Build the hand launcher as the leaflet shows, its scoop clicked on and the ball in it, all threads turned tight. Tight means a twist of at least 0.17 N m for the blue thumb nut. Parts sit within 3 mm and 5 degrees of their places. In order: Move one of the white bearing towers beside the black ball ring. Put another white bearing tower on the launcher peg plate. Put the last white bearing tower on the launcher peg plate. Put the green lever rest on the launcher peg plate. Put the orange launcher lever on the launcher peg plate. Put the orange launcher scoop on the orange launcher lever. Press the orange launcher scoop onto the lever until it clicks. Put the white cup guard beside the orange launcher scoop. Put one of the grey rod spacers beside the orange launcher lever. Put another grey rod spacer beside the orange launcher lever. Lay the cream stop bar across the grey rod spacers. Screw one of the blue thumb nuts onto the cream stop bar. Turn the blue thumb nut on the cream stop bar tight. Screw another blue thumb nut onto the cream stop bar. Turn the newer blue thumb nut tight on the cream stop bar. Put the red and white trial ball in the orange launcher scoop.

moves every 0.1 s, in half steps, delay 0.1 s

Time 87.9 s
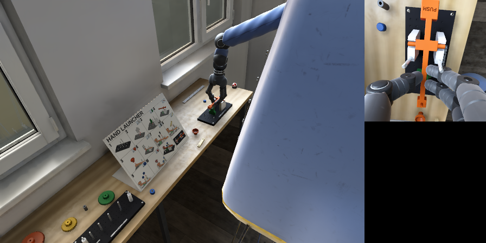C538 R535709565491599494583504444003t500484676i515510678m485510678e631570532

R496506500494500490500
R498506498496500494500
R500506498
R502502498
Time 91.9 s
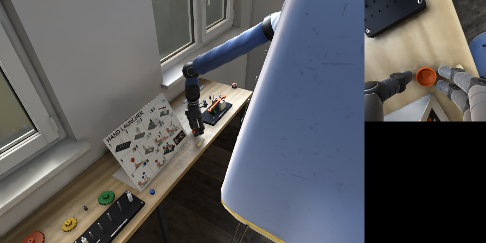C538 R501725520500600499541499409044t500466677i515533678m485533678e599592533

Rt500505500i500495500m500495500
Rt500506500i500495500
R500496498t500505500i500495500m500496500
Rt500505500i500495500m500496500
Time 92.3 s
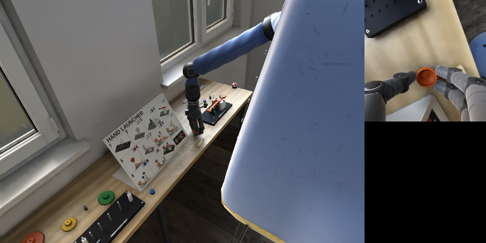C538 R501726521500600499541499409032t500472677i515528678m485528678e599592532

R500496498t500500499i500501500m500496500
Rt500506498i500496499m500497499
R500496498t500515494i500489496m500491497
R500492498t500524491i500482494m500485495
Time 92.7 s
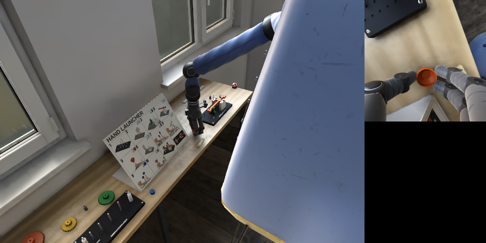C538 R501725521500600499541499409030t500474677i515527678m485526678e599592533

R500488498t500518494i500486496m500487496
R500482498i500486496
R500478496
R500482496
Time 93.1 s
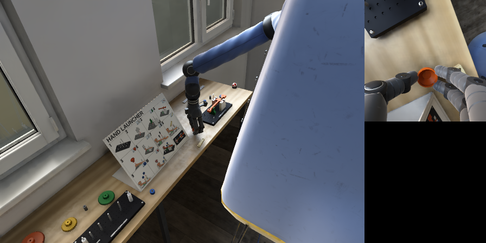C538 R501723521500600499541499409027t500476676i515526678m485526678e599591533

hold
hold
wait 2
R502490498
R504478502502502500500e504484506
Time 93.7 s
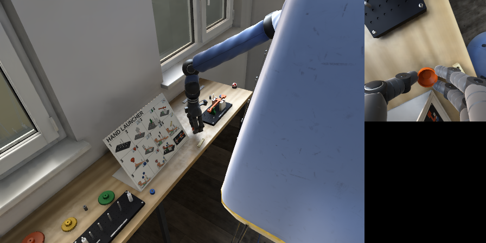C538 R501722521500600499541499409027t500476676i515526678m485526678e599590533

R510462512502516502500
R518446522504532504500
R531434534504546504500
R537430543506556506500t500519493i500483495m500485495
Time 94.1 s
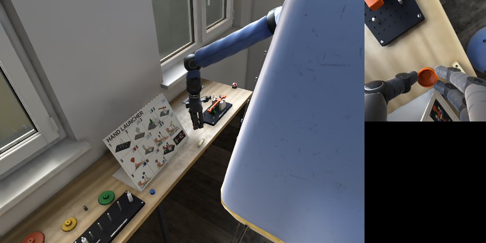C538 R503714524498600501529502404027t500476676i515526678m485526678e604585534

R543440555504560506500t500521492i500482494m500483494
R549454561500560504500t500523490i500480493m500481493
R553472569494558500500
R553488571490556498500
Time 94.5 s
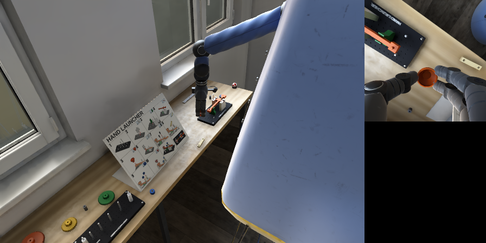C538 R512702536496600505484504401027t500476676i515526678m485525677e618578534

R545496565490550498500
R539500553492540498500
R527508534496526498500
R516514518500516498500
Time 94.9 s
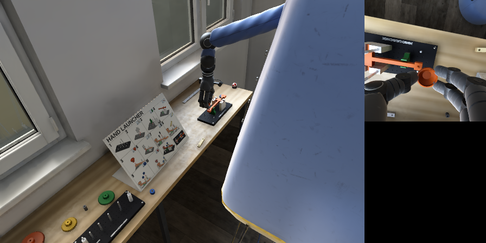C538 R523701551498600499449498414027t500476676i515526678m485525677e624575533

R508510506
hold
hold
hold
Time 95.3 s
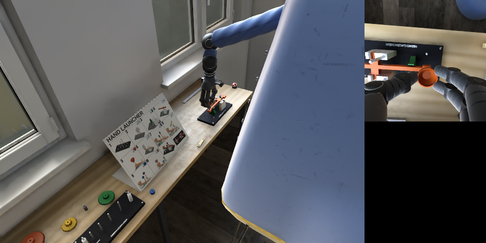C538 R525704554498600499443498418027t500476676i515526678m485525677e625576533

R500498498498502500500e494496502
R500502498496502500500
R500504498496502500500
R502506496
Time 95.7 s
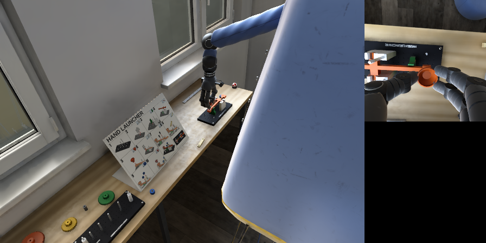C538 R525704554498600497442497419027t500476676i515526678m485525677e624575533

R500504496
R500504496
R500504496
R500504496
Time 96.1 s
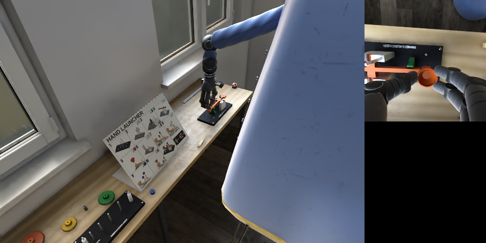C538 R525706554499600496441496419027t500476676i515526678m485525677e623576533

R500502498
hold
hold
hold
R500496496500498500500t500512496i500490497m500490497
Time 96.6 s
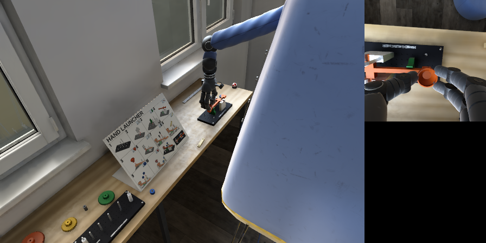C538 R525707554498600496441496419027t500476676i515526678m485525677e623577533

R500496496500496500500t500501500i500499500m500499500
R500496498500496500500t500499500i500501500m500501500
R502492498t500498500i500503500m500503500
R502478498500502500500t500497500i500504500m500504500
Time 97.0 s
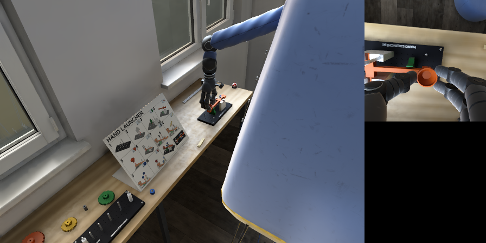C538 R525707554499600496443496418031t500474677i515528678m485527678e623576533

R502466498498504500500t500492500i500507500m500507500
R504468502492502506500i500505500
R508478508484500512500i500502500m500503500
R516490516480500516500
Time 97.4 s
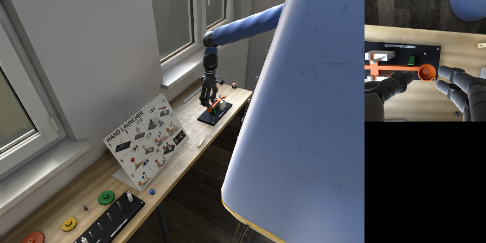C538 R526702554495600492442491419044t500467677i515534678m485533678e625574533

R518498520478500518500t500499500
R518502520480500516500
R514502518482500514500
R510506512486500512500
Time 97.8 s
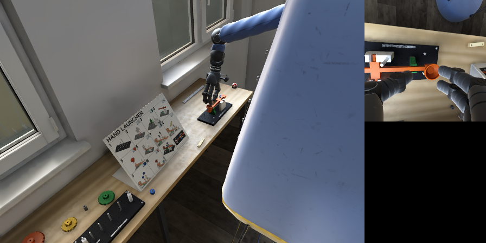C538 R528702558485596478444473421045t500465677i515533678m485534678e631573532

R506506506492500508500
R504502500
hold
hold
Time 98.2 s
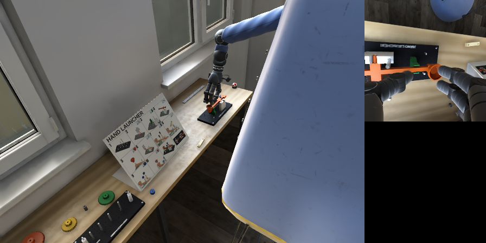C538 R530703560479593471446464424045t500465677i515533678m485534678e631574531

hold
hold
hold
R500498496
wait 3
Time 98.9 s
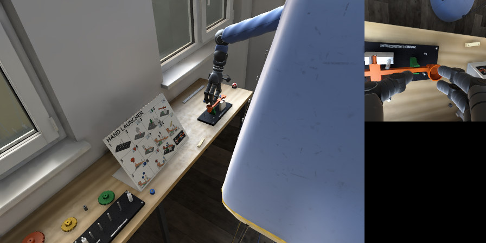C538 R530704560479593471446464424045t500465677i515533678m485534678e631574531

R500500498
R500504498498502500500
R500506498
R500508498
R500508498
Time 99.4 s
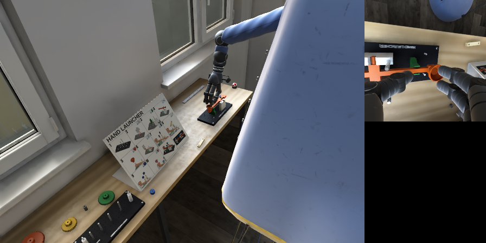C538 R530705560479593470445464424045t500465677i515533678m485534678e631575532

R500506498
R500506498
R500506496
R500508496
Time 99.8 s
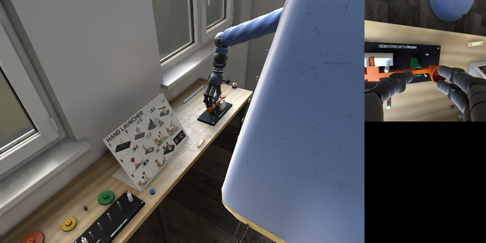C538 R530707560479593470445464425045t500466676i515534678m485534678e630576532

R500514496
R500516496t500498501
R500518496t500496501
R500514494t500495502m500497500
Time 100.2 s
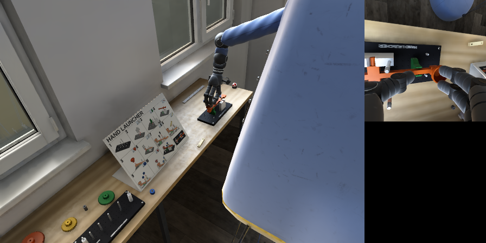C538 R530708560479593470445464425044t500469675i515535678m485535678e629576532

R500508494t500493502i500497500
R500502494t500492503i500496500
R500498494t500492503m500496501
R500494494t500492503i500497500
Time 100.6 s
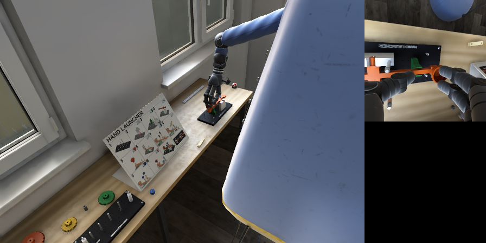C538 R530707560479593470446463425043t500468676i515535678m485535678e629576532

R502492496t500492502
R502488496t500493501i500501500m500499500
R500486496m500501499
R500484496t500500499
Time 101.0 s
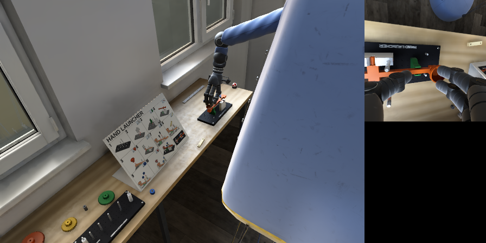C538 R530706560479593470445464424048t500461678i515532678m485532679e630575531

R502486496t500504499
Rt500505499m500501500
Rm500501500
hold
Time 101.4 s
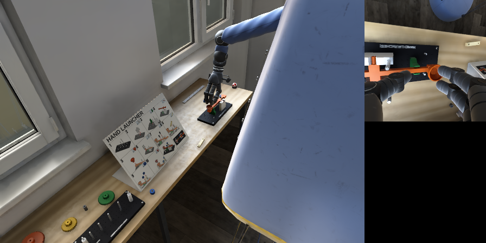C538 R530704560479593470445464424047t500463677i515533678m485533678e631575531

hold
R480490490t500492500i500509500m500509500
R456484481t500491500i500510500m500510500
R434482473i500509500
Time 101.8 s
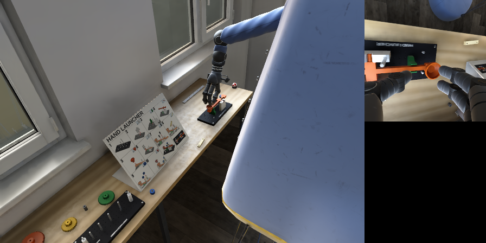C538 R527703559479593470446464424053t500461677i515537678m485537678e630575532

R418480473e446516511
R398484478502498500500e422520515
R384490484506498500500
R376500490512494498500
